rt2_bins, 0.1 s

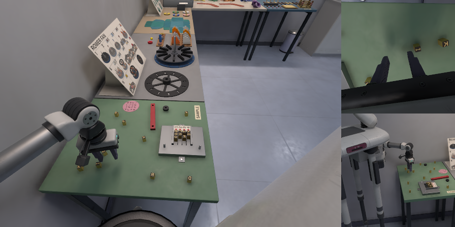R 591 8 66, -1 -1 -100, 34 94 -1, 40. Base. Camera 239 -41 574, 60 -35 -72, -51 -86 0

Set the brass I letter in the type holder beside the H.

0 130 138 126 128 127 130 161 128 128 128
